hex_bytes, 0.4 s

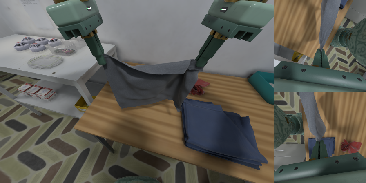R 178 131 238, -13 99 1, 3 0 100, 3. L -102 130 247, 17 98 0, -3 0 -100, 2. Base. Head 0 47. Camera 1253, 0 73 68, 100 0 0

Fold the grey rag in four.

800800800800800800F8F800800800800800800FFF800800800800800
